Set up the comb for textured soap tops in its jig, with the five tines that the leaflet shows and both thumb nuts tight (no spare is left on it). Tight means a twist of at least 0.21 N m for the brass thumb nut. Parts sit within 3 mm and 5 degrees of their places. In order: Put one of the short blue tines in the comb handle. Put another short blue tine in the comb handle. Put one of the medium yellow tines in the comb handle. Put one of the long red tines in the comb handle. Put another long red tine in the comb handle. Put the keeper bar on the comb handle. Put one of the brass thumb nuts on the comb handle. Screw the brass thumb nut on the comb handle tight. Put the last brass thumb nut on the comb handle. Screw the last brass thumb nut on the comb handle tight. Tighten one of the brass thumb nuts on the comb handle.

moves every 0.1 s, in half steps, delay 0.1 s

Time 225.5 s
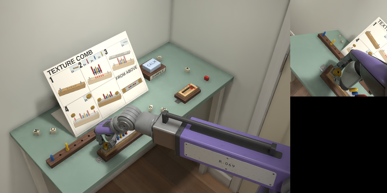C543 R464743443500600500416500555018t510529621i523560622m505564622r492528565l483531557e512691420

R502498501500514500500
R502498501500514500500
R502498501500514500500
R505498503500512500500
Rt505528488i498485495m501482492
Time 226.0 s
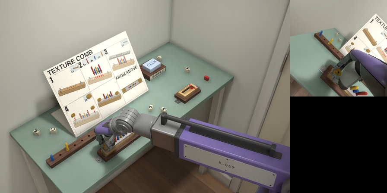C543 R464743443500600500422500563016t519530621i523559622m505564622r492529564l483531556e510691418

Rt497522490m501482491
Rt495522490i499488496m500485493
hold
Rt495515493i498491497
Rt494508497i499496499m499491497r500500502l501500503
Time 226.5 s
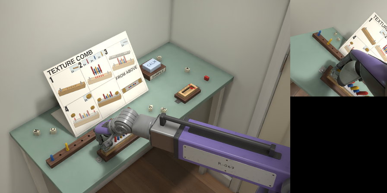C543 R463743443499600500423500564000t527545616i523555621m506561621r492529564l483531556e510691417

Rt493491504i501509502m500501500r500499506l501499507
Rt492479507i501513502m500510502r500501509l500501509
Rt490476508m500511502l499502511
Rt488472507i500509500r500501504
Rt485470507i500505500m500502500r499501503l500500504
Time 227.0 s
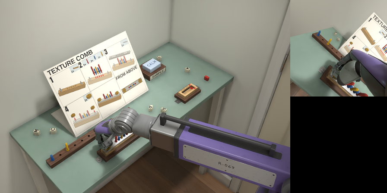C543 R463743443499600500424500565009t528544616i524566623m506569623r492530574l482532567e510690418

Rt483468507i500502500r499501502l500500502
Rt481465506r500501502l500500502
Rt478462505r500501501
Rt477461504
R521508503501498498500t474464502
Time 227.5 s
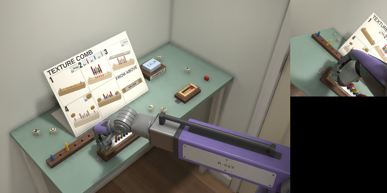C543 R463742443500600499424500565031t522524622i524569623m506570623r492531578l481532570e510690418

R516504506502494499500t493500499
R511500503502474499500t507516501
R505498503500452500500t511518501
R502498501500440500500t508514500i500500499
R502498501500440500500i500499499
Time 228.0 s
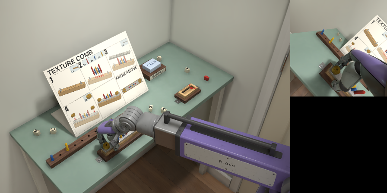C543 R466743444501600500412500548035t512520623i524570623m506570623r491531578l481532571e514691423

R502498501500460500500
hold
R502496499498496501500
Rt501500500i500498500
R502498499
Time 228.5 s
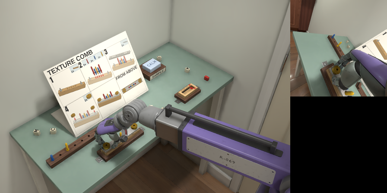C543 R466743444501600500403500526030t515525622i524571623m506570623r491531578l481532571e515691427

hold
Rt500504500i500501500m500497500
Rt500505500m500496500
Rt500505500m500496500
Rt500505500i500501500m500501500
Rt500505500m500501500
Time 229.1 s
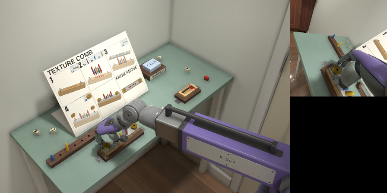C543 R466743444501600500404500526024t515531622i524572623m506567623r491531578l481532571e515691427

Rt500501499i499500500m500499500
Rt501510496i499495499m500493498r500500498l501500498
Rt501515494i499492499m500491497r500499496l502499496
R502498499500506500500r500499496
R502498499500518500500t502517494i499492499m500491497r500499496l502500496
R502498499500526500500t502520492i499491498m500490496r500499496l502500496
R502498499500530500500t503523490i499489498m499488495r500499496l501500496
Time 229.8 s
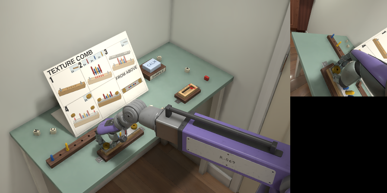C543 R466743444501600500407501536020t514533621i523570623m506566623r492530573l483531564e515691425

R502498501500530500500t504524489i499489498m499487495r500499496l501499496
R502498499500532500500t505524489i498487497m500487495r500499496l500499496
R502496501502524499500t506525488i498486497m500486495r500499496
R502496499502514499500t507526488i498485497r500499496l500500498
Rt508527487i497485496m499485494r500500496l501501498
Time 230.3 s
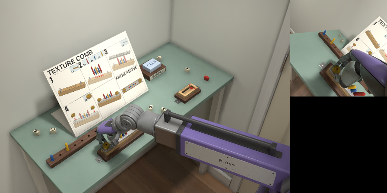C543 R466743444501600500416500554017t512535621i524569623m506565622r492528568l483530559e513691420

R502498499t508528486i497484496
Rr500500497
Rt509529486r500500497
R502498501500506500500
R502498501500512500500
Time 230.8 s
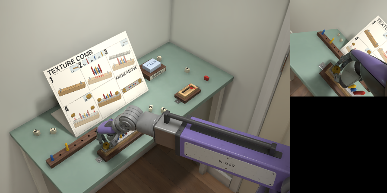C543 R466743444501600501416500555016t513535621i524569623m505563622r492528565l484531557e513691420

R502498499500514500500
R502498499500514500500
R501498502500516500500
R501498502500516500500
Rt510529485i497483495
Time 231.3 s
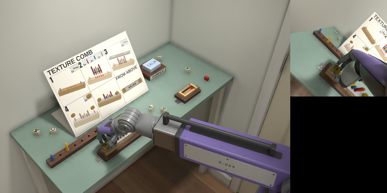C543 R466743444501600500424500565016t513535621i525569623m505563622r492528565l484531557e512691418

R502498499
hold
hold
hold
R501498502500506500500
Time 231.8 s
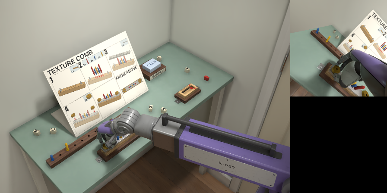C543 R466743444501600500425500566016t514535621i525569623m505563622r492528565l484531557e512691417

R501498502500512500500
R500498500500516500500
R502498499501516502500
R501498502501512502500
hold
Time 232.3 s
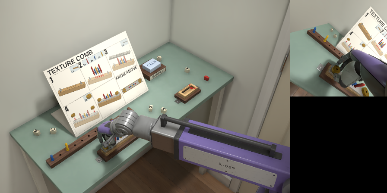C543 R466743444500600500432500573016t514535621i525569623m505562622r492528565l484531557e510691416

Rt510529485i496482495m501489495
R500498500
hold
R500498500500500500500m500492496
Rt505515494i498490498m500496498r500500499
Rt499500500i501500500m499500500r500500501l500501500
Rt499500500i501500500m500501500r499500500l499500500
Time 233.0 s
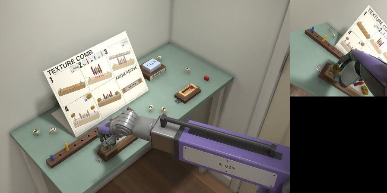C543 R466743445501600500433500574016t515534621i523570623m506561621r492528565l484531557e510691416

R499498498t500500499i501500500r500500499l500499500
Rt501500500i500501500m500501500r500500499l501500500
Rt501500500i500501500m500501500l501500500
Rt501496500i500505500m500505500r500500501l500500501
Rt501490499i500506500m501509500r500501506l499500505
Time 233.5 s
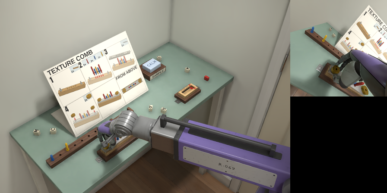C543 R466743444501600500433500574022t514531622i524572623m506563622r492528565l483531556e510691415

Rt501490500m501509501l500499507
Rt500495500i499501500m500505501r499502509l500501508
Rm500501501r499502507l500501507
Ri500498500
Ri500498500r500501503l499501504
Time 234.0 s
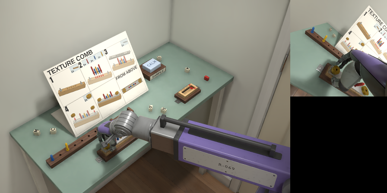C543 R466743444501600500433500574037t515522621i523577623m506572623r492531576l483531566e510691415

Ri500497500
Ri500497500r500500501l500501503
Ri500499500m500498500
R496498499t500503501i500497500
R491496498500492500500t500502500i500499500
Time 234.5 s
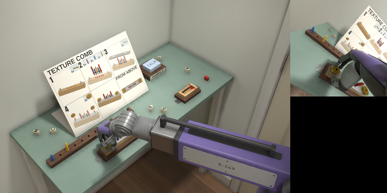C543 R466743444501600500433500574034t515523622i524573623m506571623r492531578l482532570e510691415

R493498498498456501500t501512497i499494499m500494498r500499497l500500499
R498498501498424501500t500501500i500499500m500499500r500500499l500500501
R501496504501436502500t500503499i500499500m500498499l500500501
Rt501509498i500497500m500496499r500499496l501500497
Rl502499496
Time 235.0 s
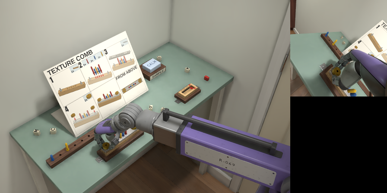C543 R464743444501600501410500544023t516529621i523568622m506566622r492531576l482532568e513691423

Rt499497501i500501500m500503501r500500501l500501502
Rt499495501m500504501l500501502
Rt499497501i500500501m500502501l500501503
hold
Ri500496500
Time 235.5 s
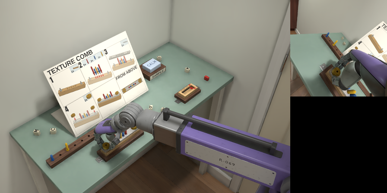C543 R464743444500600500410500544028t515525622i523568623m506569623r492531578l482532570e513691423

Ri500493499l500500501
Ri500492499
hold
Rt501510497i500497499m500495498r500500498l501500499
Rt502518494i499494498m500492497r500499496l501499496
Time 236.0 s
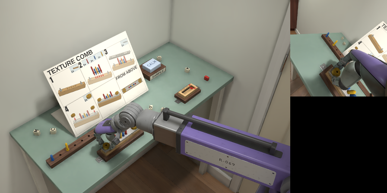C543 R464743444500600500410500544024t515526622i524563623m506568623r492531578l482532570e513691423

Rt502520494i498492498m499491497l502499496
Rt501514496m500496499r500499496l502499496
R502498499500504500500t502516495i498489497m500494498r500499496l502500496
R502498499500514500500t502519493i499487496m500492497r500499496l501499496
R502498499500522500500t503521493r500499496l501499496
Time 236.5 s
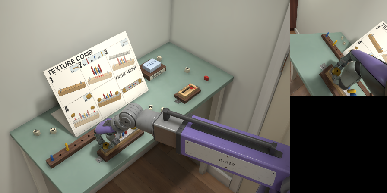C543 R464743444500600500413500549020t514529621i524563623m506564622r492529572l484530562e513691422

R502498501500524500500t503522492i498486497m499491497r500499496l500499497
R502498501500524500500i497487497r500499496l500500498
R502498501500526500500t505521492r500499496l500500498
R502498501500522500500t506523491i497487496m500490496r500499496l500501498
Rt508527489i498486495m500489495r500500496
